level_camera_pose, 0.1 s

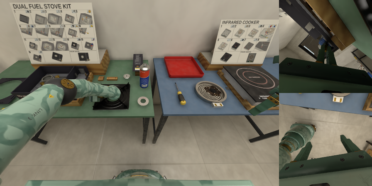R 429 289 180, 0 100 0, 94 0 34, 92. L -368 463 388, -100 3 0, 2 56 -83, 7. Base. Head 0 50. Camera 545, 0 76 64, 100 0 0
R607572295500600500594500534092 L408616347400503500502556417007 B500500500 E500500

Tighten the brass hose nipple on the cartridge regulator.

L408616347400503499501515401000
